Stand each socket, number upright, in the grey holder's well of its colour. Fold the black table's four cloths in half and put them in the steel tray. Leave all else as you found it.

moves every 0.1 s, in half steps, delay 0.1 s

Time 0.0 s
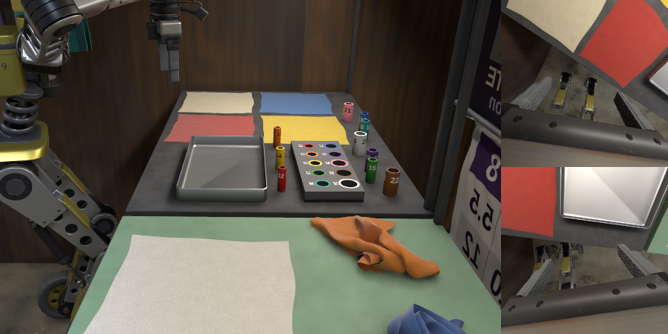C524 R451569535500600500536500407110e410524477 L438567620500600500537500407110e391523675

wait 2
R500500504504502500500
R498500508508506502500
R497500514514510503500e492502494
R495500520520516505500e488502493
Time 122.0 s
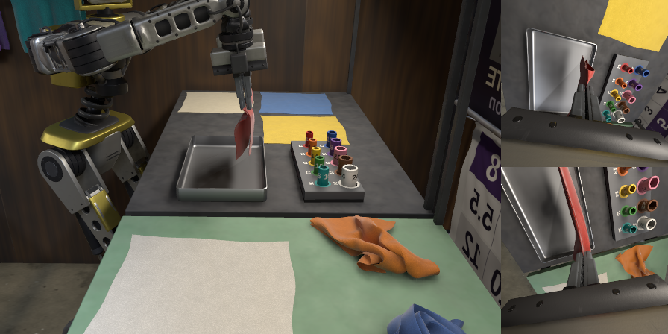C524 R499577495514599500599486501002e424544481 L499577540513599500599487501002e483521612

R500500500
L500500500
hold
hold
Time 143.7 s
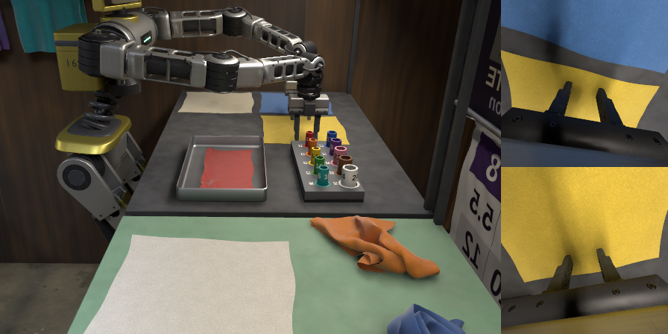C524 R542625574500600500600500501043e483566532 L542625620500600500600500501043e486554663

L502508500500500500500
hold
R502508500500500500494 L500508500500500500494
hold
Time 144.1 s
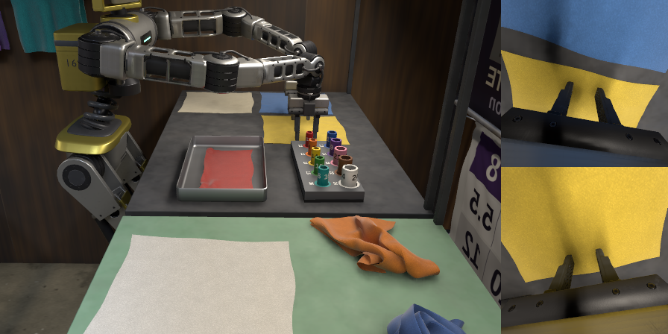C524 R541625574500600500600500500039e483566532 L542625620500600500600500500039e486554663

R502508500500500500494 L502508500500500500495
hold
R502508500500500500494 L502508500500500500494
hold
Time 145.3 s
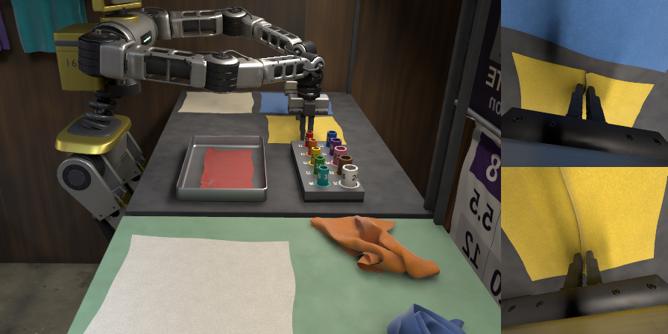C524 R542625574500600500600500500008e483566532 L542625620501600500600499500008e486554663

hold
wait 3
R500496500 L500498500
R500486500500498498500 L500488500
R502470500 L500470502
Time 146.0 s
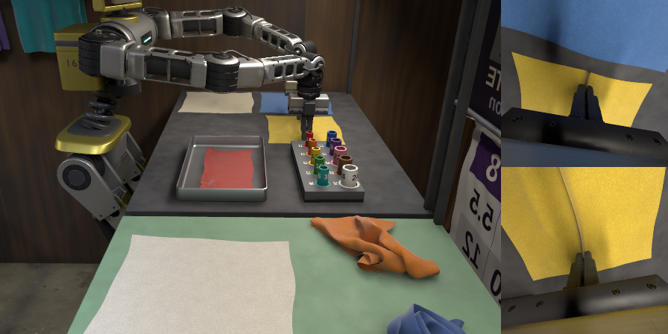C524 R542624574500600500600500500002e483566532 L542624620500600500600500500002e486554663

R500456500500500498500 L500456500500500498500
R500444500500500496500 L500444500
R500436500500500496500 L500436500500500496500
R500428500500500496500 L500426500
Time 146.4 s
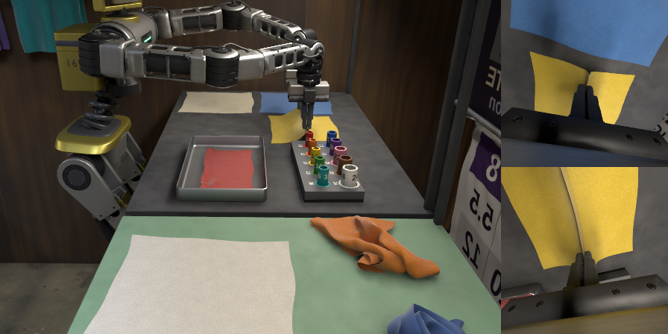C524 R542614574503600500600497500002e484562530 L542614620502600500600498500002e486550665

R500422500500500496500 L500422500502500496500
R500420500 L502422500502500496500
R500420498500500496500e498454500 L502422500500500496500
R500424496500500496500e494454496 L502424496500500496500
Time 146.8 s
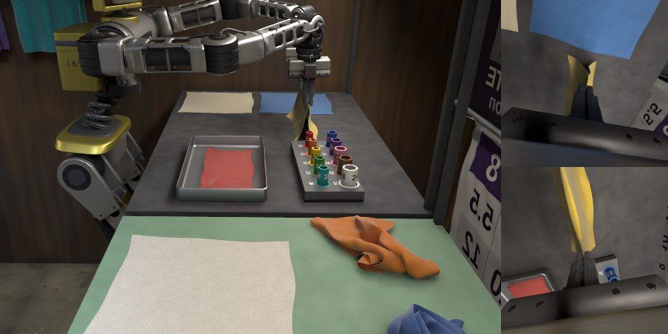C524 R542596574505600500600495500002e484554529 L542597620505600500600495500002e484541666

R502430490500500496500 L500428490500500496500
R507442480500496496500 L499440480502496494500
R513452471502490494500 L497450470502490494500
R522462459502482492500 L492462456502480492500
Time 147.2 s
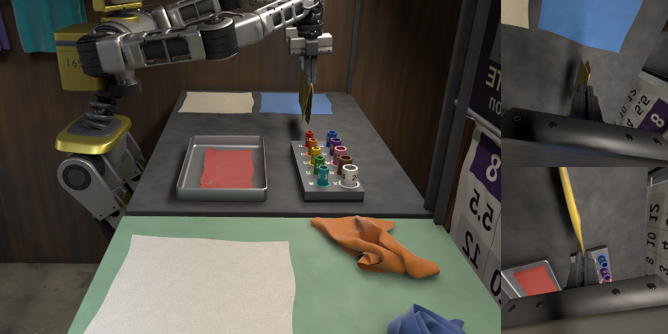C524 R543582571509600501600491503002e483545528 L542582617509600501600491502002e483534664

R527474449502474490500 L487472445502474490500
R529484444502472490500 L485482437502472490500
R529488442502474490500 L487490435502474492500
R527492449502476492500 L489494440502478492500
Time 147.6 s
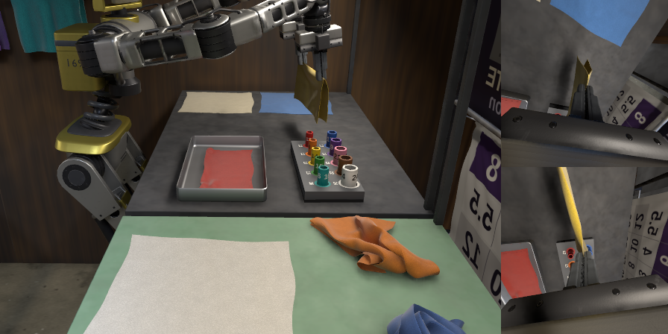C524 R549576560516599504596484521002e481543522 L539576604515599505596484521002e482529656

R522494457500480492500 L491496448502480492500
R518496467500484494500 L494496458500484494500
R513496473502488496500 L494498466500488496500
R509496482502492496500 L497498478500490496500
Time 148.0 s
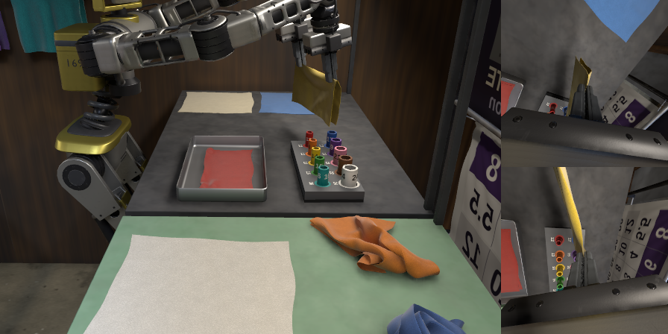C524 R553575550520598508591479535002e480543518 L537575593519598508592479534002e482528646

R505498490500494498500 L497498486
R504500496 L500498494500498500500
L500500498
hold
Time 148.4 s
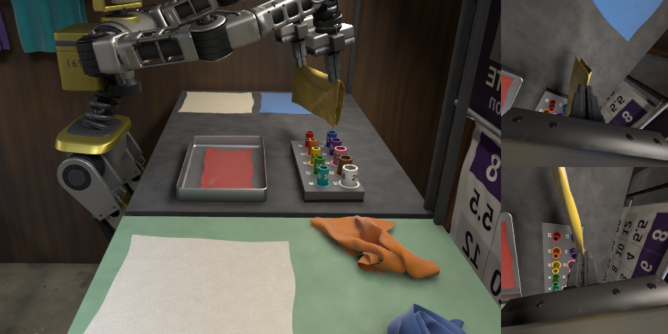C524 R554575548520598509590478538002e480543517 L537574591520598509590478537002e482528642

hold
hold
hold
B499500494
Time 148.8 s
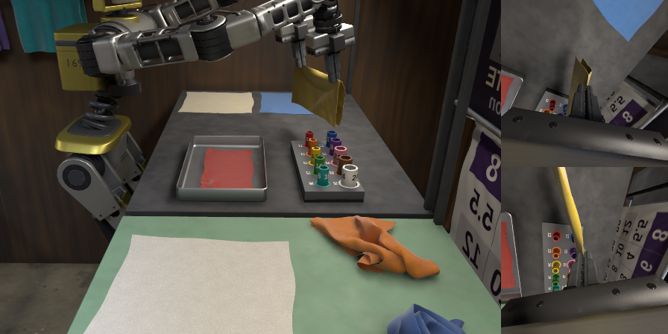C524 R555575548521597509590478538002e480543517 L537575590520598509590478537002e482528642

B497500481
R498498498 B494500464
R498498496 L498500496 B492500450
R498500496 B491501440
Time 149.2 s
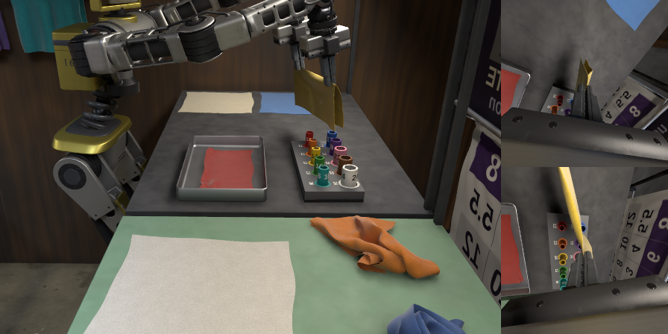C524 R549574537521598507593478531002e474543513 L535575580521598507593478530002e483528638

L500500498 B490501435
R500500500 B489501434
B490500438
B492500447
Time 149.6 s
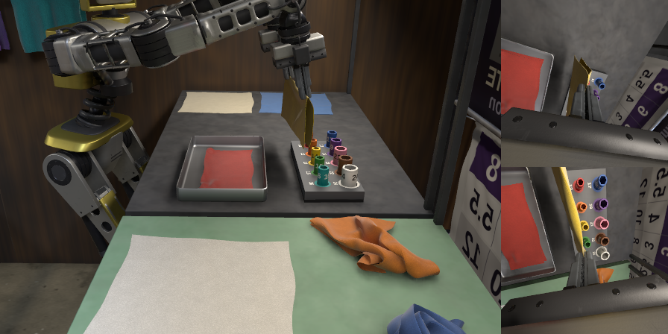C524 R530575508522597503597478512002e453543500 L525575554522598503597478511002e486528621

B494500460
B496500476
L502500504
R502500504
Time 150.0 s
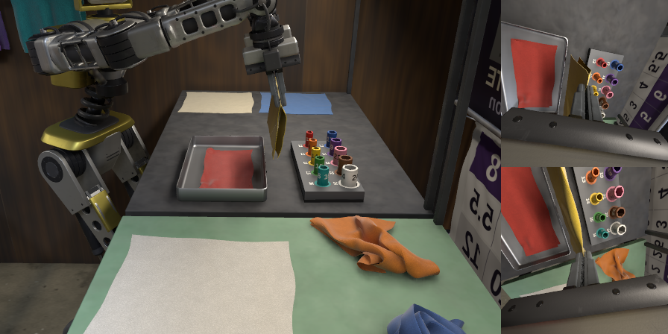C524 R517574495522597500597478501002e437543494 L517575541522598501598478501002e485528609

hold
hold
R500500498
hold
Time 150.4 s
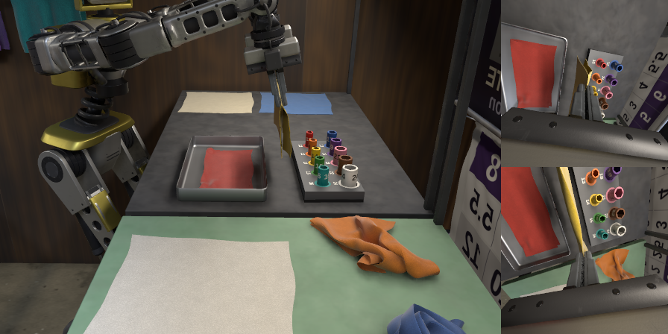C524 R518574496522597500597478502002e438543494 L518575541522598501598478501002e486528610

hold
hold
hold
hold
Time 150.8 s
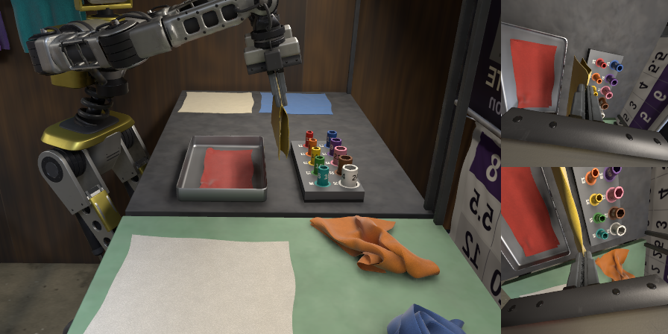C524 R518574496522597500597478502002e438543494 L518575541522598501598478501002e486528610

hold
hold
hold
hold
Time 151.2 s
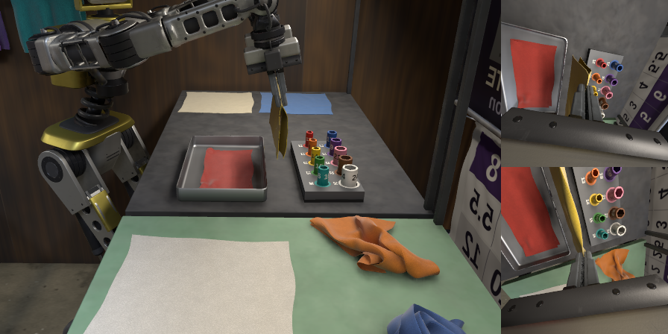C524 R518574496522597500597478502002e438543494 L518575541522598501598478501002e486528610

hold
hold
hold
hold
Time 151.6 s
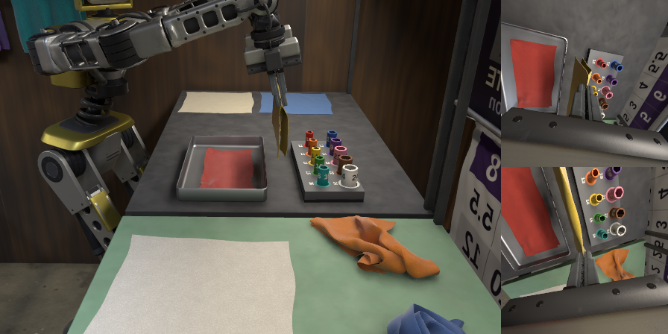C524 R518574496522597500597478502002e438543494 L518575541522598501598478501002e486528610

hold
R500508500 L500506500
R500518500 L500516500
R502528500 L500526502500498498500
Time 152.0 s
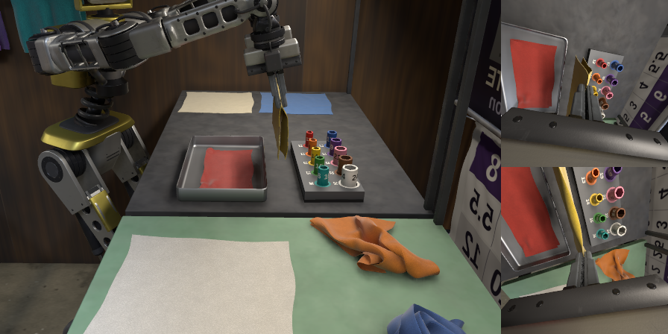C524 R518576496522597500597478502002e437544494 L518576541522598501598478501002e486528610

R502534502500500498500 L500532502
R500536502 L500536502
R500536500 L500538500
R500536502 L498538500500500498500
